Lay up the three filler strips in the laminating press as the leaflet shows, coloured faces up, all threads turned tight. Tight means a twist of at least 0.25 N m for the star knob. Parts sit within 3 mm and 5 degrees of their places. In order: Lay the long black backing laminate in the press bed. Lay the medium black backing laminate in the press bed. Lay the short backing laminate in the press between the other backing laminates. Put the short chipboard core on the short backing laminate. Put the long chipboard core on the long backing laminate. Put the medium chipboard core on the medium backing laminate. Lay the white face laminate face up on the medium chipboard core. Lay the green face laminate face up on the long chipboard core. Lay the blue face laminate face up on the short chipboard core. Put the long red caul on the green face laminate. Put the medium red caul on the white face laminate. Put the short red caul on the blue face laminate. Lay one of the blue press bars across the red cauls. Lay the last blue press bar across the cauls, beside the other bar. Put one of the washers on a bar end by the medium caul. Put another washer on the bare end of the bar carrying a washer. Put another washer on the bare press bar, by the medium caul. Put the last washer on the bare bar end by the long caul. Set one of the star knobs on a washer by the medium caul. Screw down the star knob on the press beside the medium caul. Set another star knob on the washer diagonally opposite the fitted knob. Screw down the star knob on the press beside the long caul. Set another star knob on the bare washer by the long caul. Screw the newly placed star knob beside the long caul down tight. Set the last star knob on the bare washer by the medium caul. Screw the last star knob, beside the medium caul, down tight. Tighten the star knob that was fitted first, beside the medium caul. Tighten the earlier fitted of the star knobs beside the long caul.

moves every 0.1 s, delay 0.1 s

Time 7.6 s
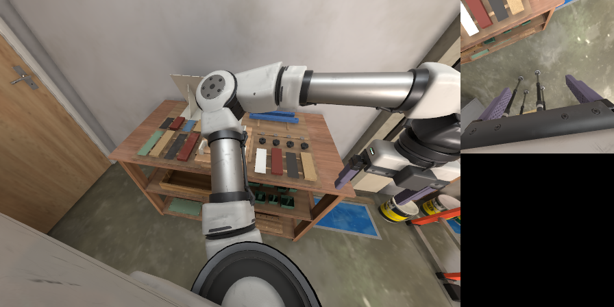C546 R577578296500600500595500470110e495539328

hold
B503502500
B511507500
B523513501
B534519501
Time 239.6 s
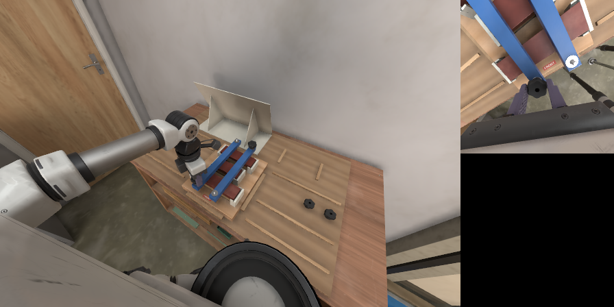C546 R468616328500600500560500420037e422545253

R500500500500523500500e495512500
R500500500500543500500
R500500500500553500500
R500500500500554500500
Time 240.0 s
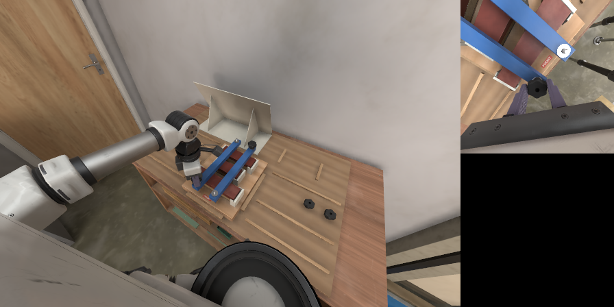C546 R468616328499600500510500400037e420552253

R500500500500554500500
R500500500500555500500
R500500500499555500500
R500500500499554500500e496518503
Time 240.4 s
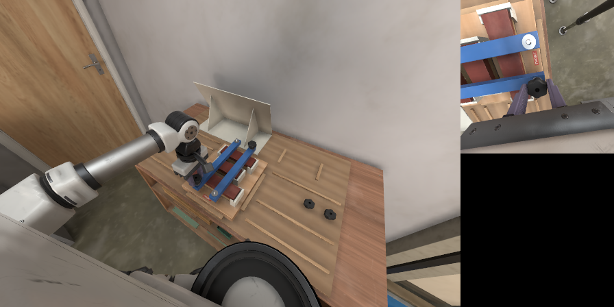C546 R468616328500600500434500425037e418558254

R500500500499554500500
R500500500499555500500
R500500500499555500500
R500500500499554500500
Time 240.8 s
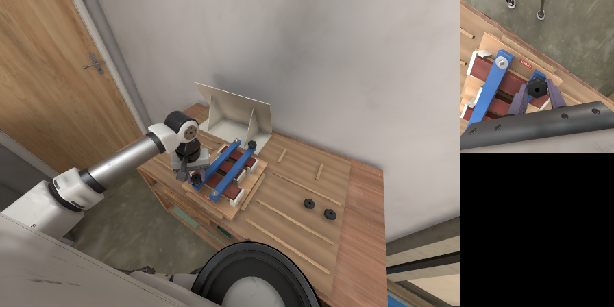C546 R468616328500600500400500498037e417565255

R500500500499554500500
R500500500499554500500
R500500500499555500500e500501502
R500500500500555500500e501495500
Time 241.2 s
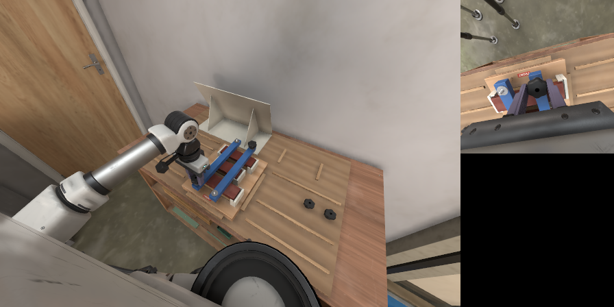C546 R468616328500600500430500572037e416569256

R500500500500554500500
R500500500499554500500
R500500500499555500500e500499501
R500500500500555500500e501492499
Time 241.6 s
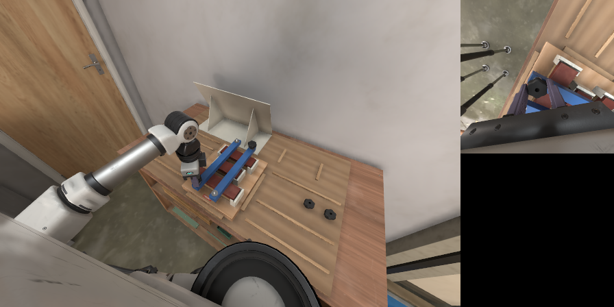C546 R468616328500600500505500600037e416570256

R500500500499554500500
R500500500499554500500
R500500500499554500500e500498501
R500500500499555500500e501490500
